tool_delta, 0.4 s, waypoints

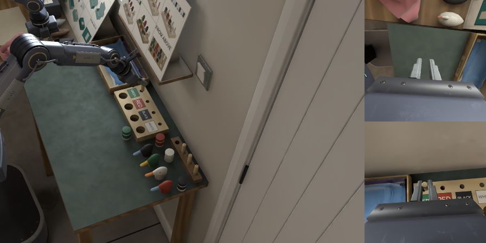R -16 1273 1254, 58 77 27, 43 0 -90, 12. L -405 1232 1372, 8 100 4, 90 -9 43, 18. Base. Camera 1362, 8 76 64, 99 -11 0

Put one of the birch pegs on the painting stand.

R497492503500500500488 L500500500 B500500500
